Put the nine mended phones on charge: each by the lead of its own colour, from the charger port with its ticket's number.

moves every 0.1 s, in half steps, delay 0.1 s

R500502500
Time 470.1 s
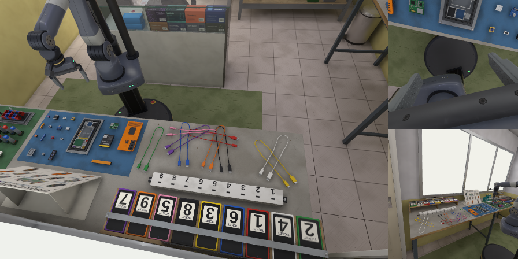C557 R342669431500600500406500467110e352586512

B501502499
B502506498
B504511496
B506517494
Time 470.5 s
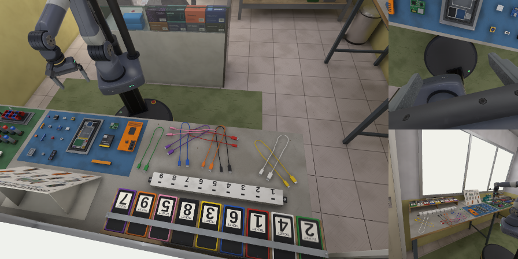C557 R344669431500600500405500467110e353586512

B508523491
B510529489
B512534487
B514538486
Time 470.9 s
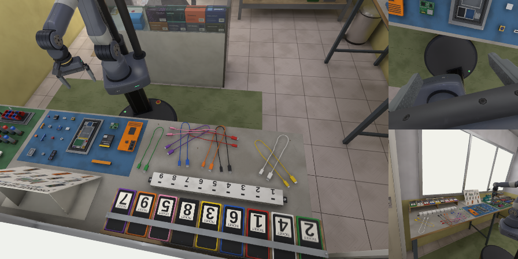C557 R353669431500600500405500470110e363586512

B516542484
B517547482
B519552480
B520556479
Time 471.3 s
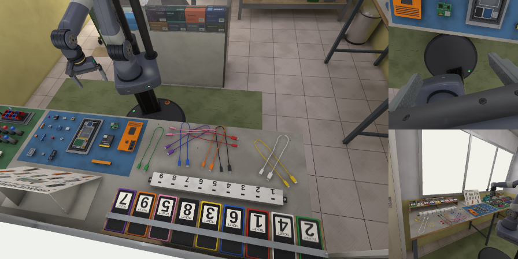C557 R368669431500600500403500475110e382586510

B521558478
B523562476
B524564475
B525565475
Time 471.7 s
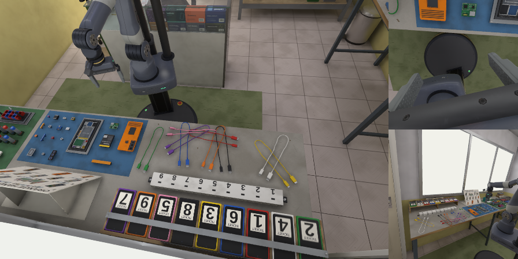C557 R390669429500600500402500482110e408586507

B525567475
B526569474
B525568474
B526568473
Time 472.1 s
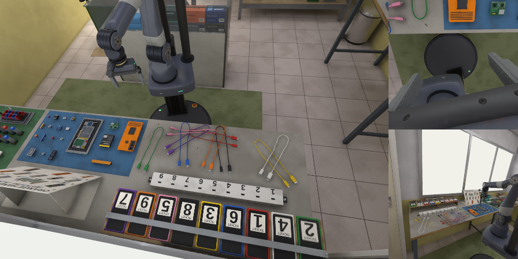C557 R414669424500600500401500490110e438586501

B525567474
B525567475
B525566475
B524565475
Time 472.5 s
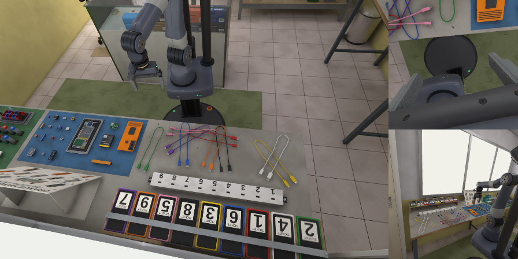C557 R438669418500600500400500498110e468586493

B523563476
B522559478
B521556478
B519552480
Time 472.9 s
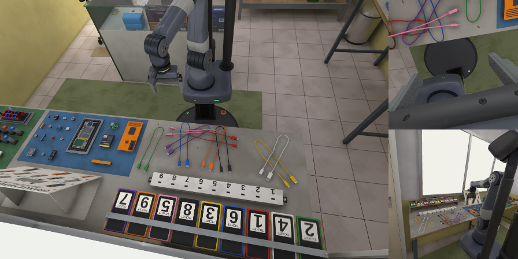C557 R460669411500600501400500505110e495586483

B518550481
B516545483
B515541484
B513535487
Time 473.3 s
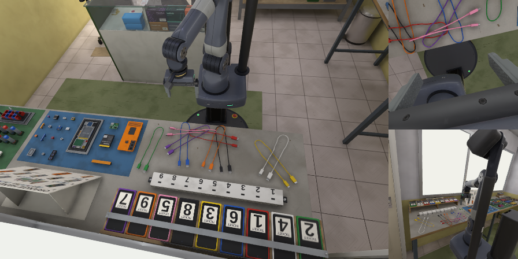C557 R476669404500600501401500510110e516586474

B511530489
B509524491
B507519492
B505514494
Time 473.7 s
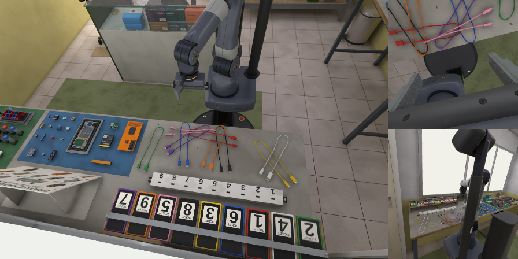C557 R485669400500600501401500513110e528586468

B502508497
hold
hold
hold
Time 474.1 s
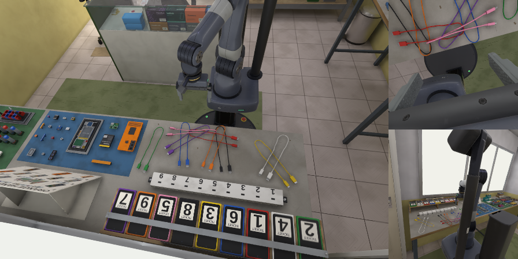C557 R487669399500600501401500514110e532586466

hold
hold
R500508500e501506502
R500524500e501522502
R500538500e501536502
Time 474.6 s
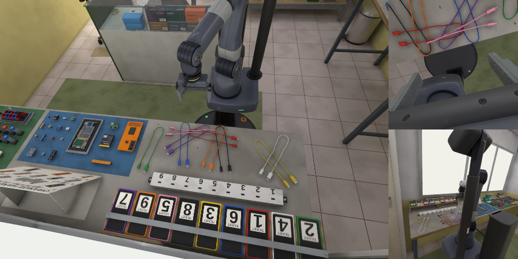C557 R487670399500600501401500514110e532586466

R498544501e501542502
R498540501e501540502
R500528500e501528502
hold
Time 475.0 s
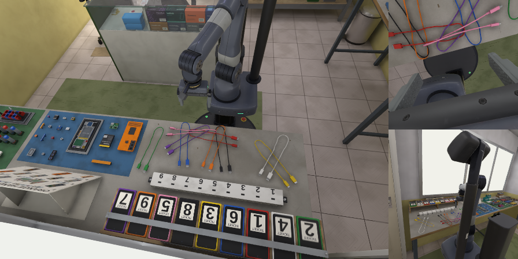C557 R487679399500600501401500514110e532595466

hold
hold
hold
R496504498498494501496
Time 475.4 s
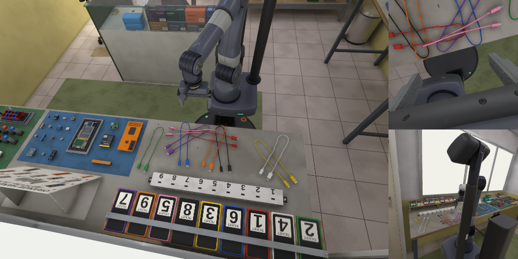C557 R487679399500600501401500514110e532596466

R495504497498486504487
R494506492498476507500
R491506489496468508483
R486508486495458512500
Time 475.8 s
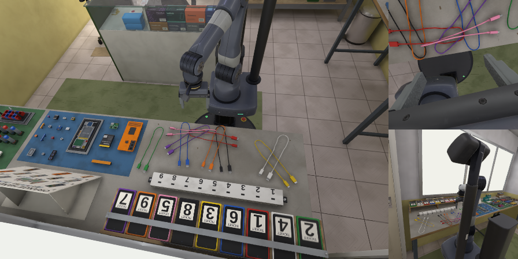C557 R486680398496600499400496501093e532596466

R485510484494452515482
R485510481495450517500
R485510481498450517483
R486510483500452518500
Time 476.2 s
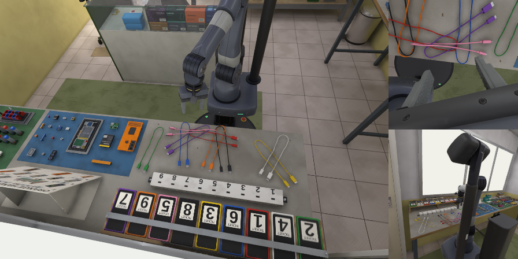C557 R483681394487599492407485466066e532596467

R485510484501452520483
R485508484502452519500
R485510481502450519485
R484512480503448523500
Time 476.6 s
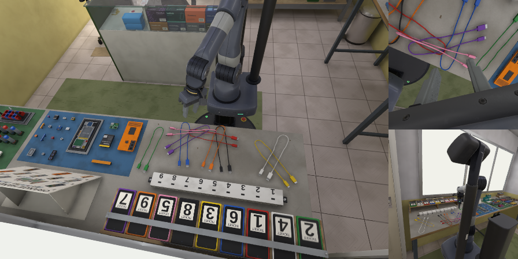C557 R479683390477596487429474435040e532596467

R482512478506446526494
R478514476510440528500
R474516472512434534500
R473518470515432537500
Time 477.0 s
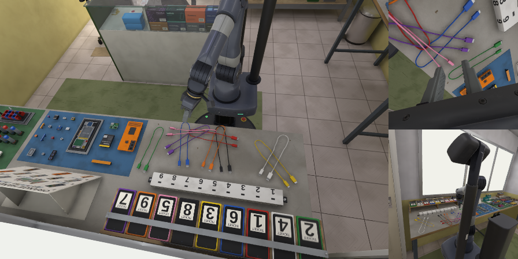C557 R475685385465592480470469410030e531596465

R473522467520430540500
R475530469521434542500
R476538473522440539500
R482542478519450533500
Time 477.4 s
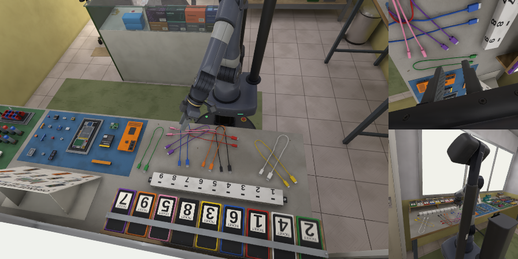C557 R470691378451583472526483405030e528596460

R487540485516464526500
R491530492510478518500
R495520497505488509500
R497512500501494504500
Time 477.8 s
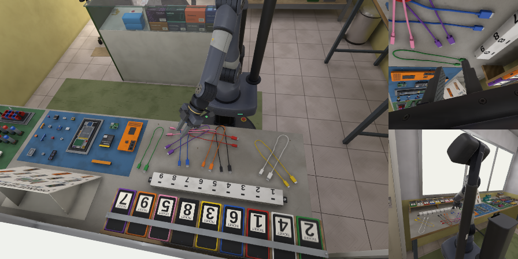C557 R467698375445577467550499414030e525596452

hold
R500502500500500500500
hold
hold
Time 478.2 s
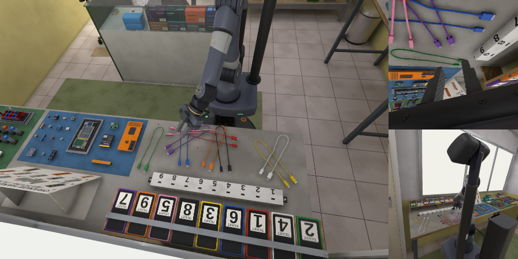C557 R467699375445577467552500414030e524596451

hold
hold
R498504501
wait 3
R493514498498498501500
R485528491
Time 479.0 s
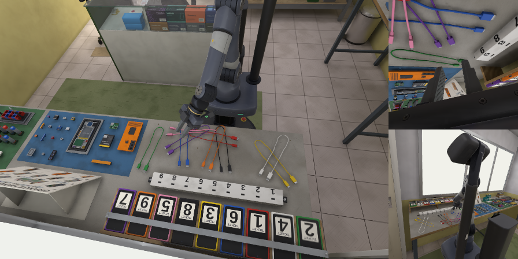C557 R467699375445577467552500414030e524596451

R474544487498496504500
R469554484497494505500
R472554484497494505500
R475548485497496505500
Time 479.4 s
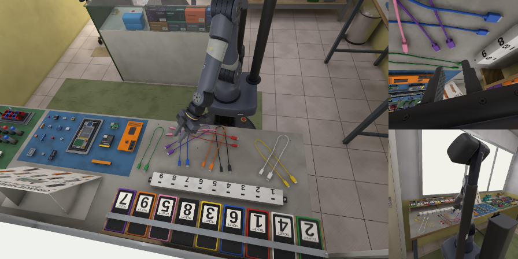C557 R462707372444575464554500416030e519598442

R477544488498496504500
R477542488498496504500
R479540486498496504500
R480540488497496503500
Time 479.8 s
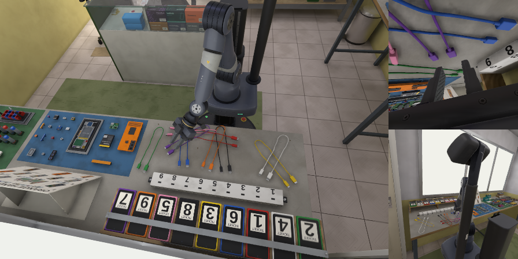C557 R457717369443572461557500418030e512602431

R482538491497498503500
R486532493
R491524495
R493516498
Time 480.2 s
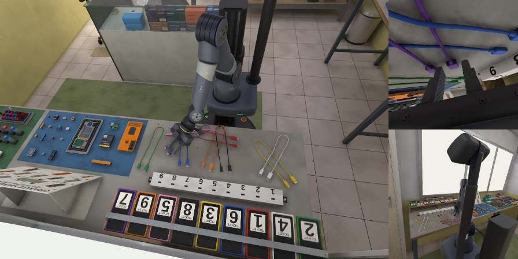C557 R453724367443571459558500419030e506607423

R497510500
hold
hold
R497506500
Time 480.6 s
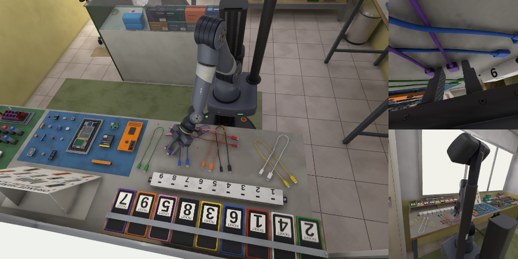C557 R453725366442570459558500419030e505608421

R497502500499498498471
hold
hold
R499502498500500500500
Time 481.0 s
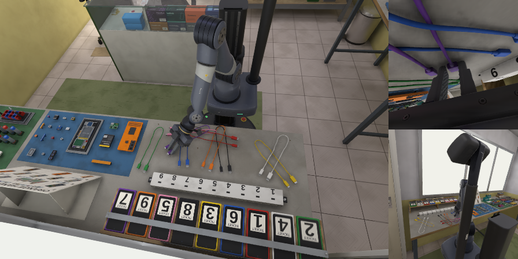C557 R452725366443571458559500419016e505608422

hold
hold
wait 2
R501496502
R500488500
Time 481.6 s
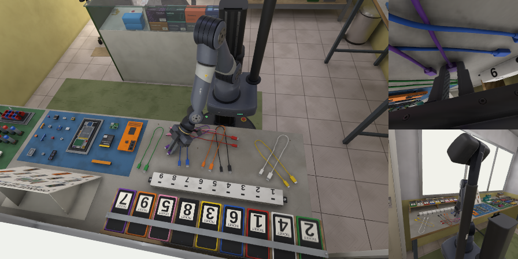C557 R452725366443571458559500419015e505608422

R499478498
R496472495
R495470491500500497500
R491468486501500494500
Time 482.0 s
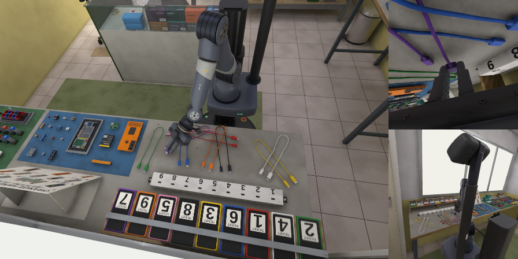C557 R452720365443571458559500419015e507606425

R489472480
R489476478499500496500
R490478475499500496500
R489478478499500496500
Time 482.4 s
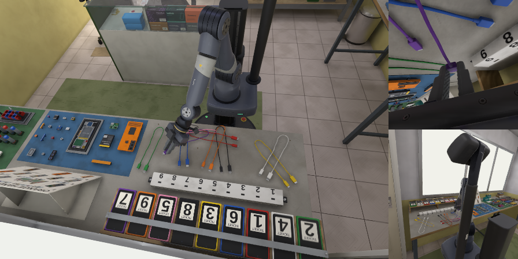C557 R450713361446573458559498419015e509604429

R489480478501500494500
R488476473501498494500
R487472469501498494500
R486468467501498494500
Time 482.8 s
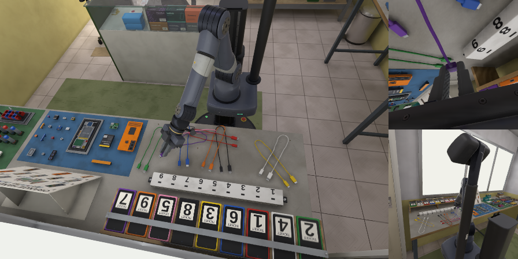C557 R447708355448575458559496419015e509604429

R486462460499496493500
R486456455496494493500
R484446449494490492500
R484438446494486492500
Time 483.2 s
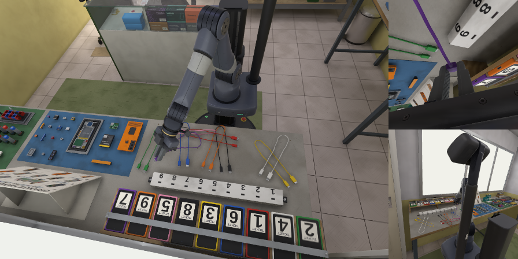C557 R444699345454577456561491421015e508604429

R490426454494486492500
R503416469493488495500
R520406496495492497500
R532400520496496495500
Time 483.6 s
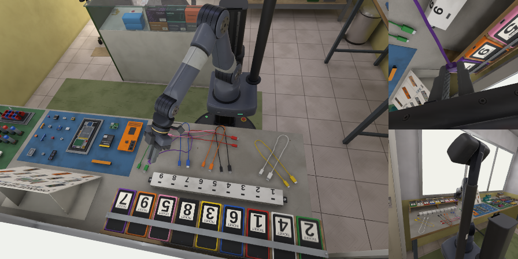C557 R442681337462577448568485428015e508603431

R542394538
R546396547497500497500
R549396550497502497500
R547396552
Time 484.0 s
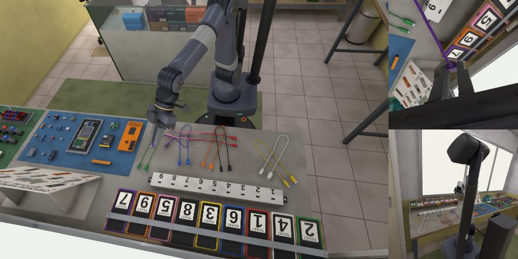C557 R452658345464576446568482429015e517598444

R548400549500502497500
R549400550499502496500
R553400552
R556402552497502497500
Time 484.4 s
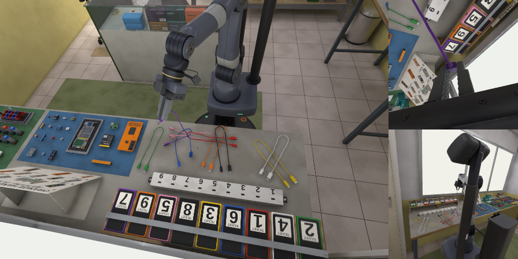C557 R463635356465577446566480428015e527596458

R556404552
R556402552499502496500
R557404551
R556408550499502496500
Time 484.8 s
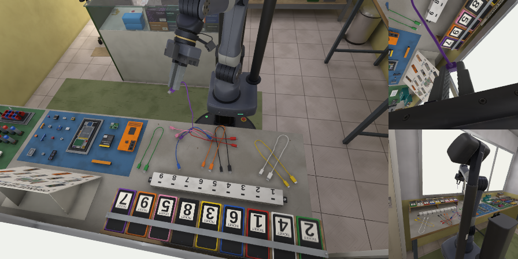C557 R475613367466577445565477427015e533596469

R550416545
R540430537499502498500
R530448527
R518470516500500497500
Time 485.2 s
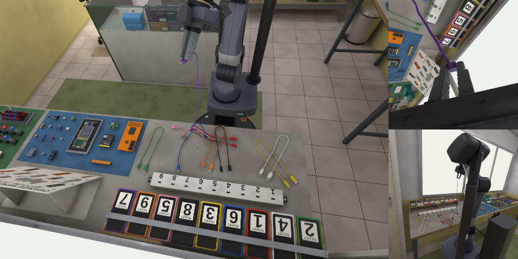C557 R486596377466576445564475427015e535597474

R506488508
hold
hold
hold
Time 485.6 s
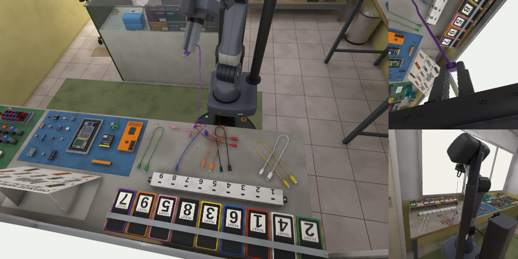C557 R487593378467577445563475427015e534597474

hold
hold
R499502498
hold
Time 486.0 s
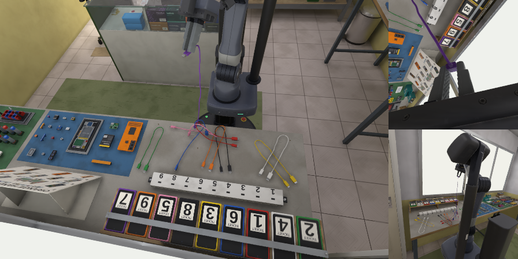C557 R487593378467577445563475427015e534597474

hold
hold
hold
hold
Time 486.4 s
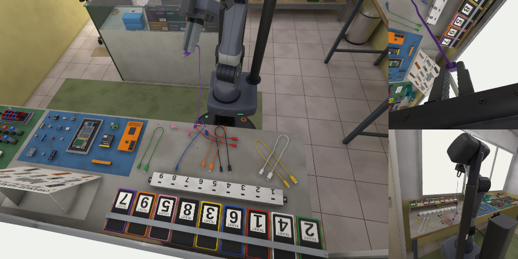C557 R487593378467577445563475427015e534597474

hold
hold
hold
hold
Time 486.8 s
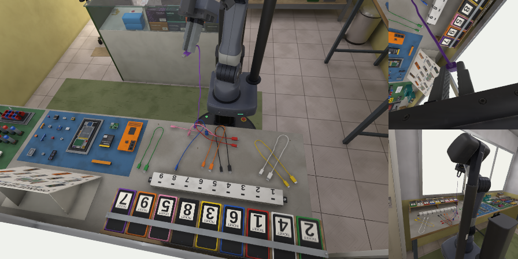C557 R487593378467577445563475427015e534597474

hold
hold
hold
hold
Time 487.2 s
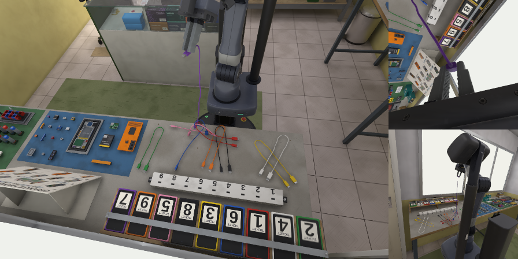C557 R487593378467577445563475427015e534597474

hold
hold
hold
hold
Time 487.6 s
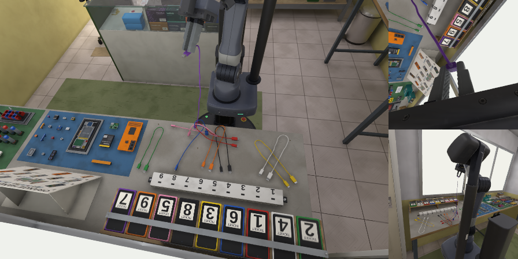C557 R487593378467577445563475427015e534597474

hold
hold
hold
hold
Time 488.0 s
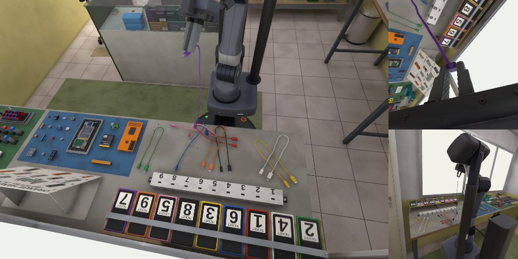C557 R487593378467577445563475427015e534597474

R507508499
R520516499502498499500
R539528497500494497500
R554536497499490496500
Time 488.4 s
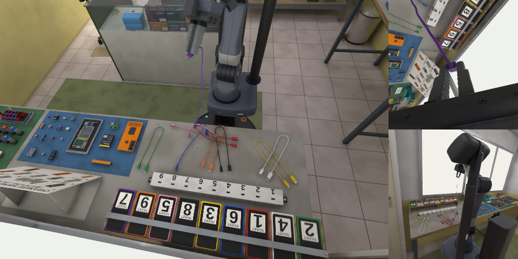C557 R490595378468577445564475427015e534597475

R570544497501488494500
R579552495502486493500
R580556494499486493500
R581554495499486493500
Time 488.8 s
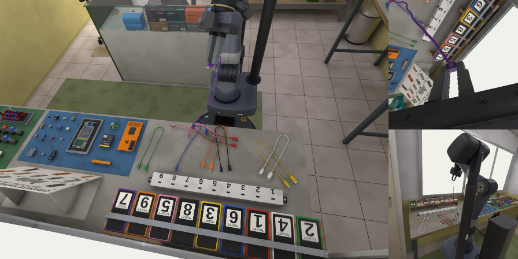C557 R506605376476578443569473433015e533599483

R581554495499486493500
R582556493499486493500
R580554494499486493500
R580554494499484493500
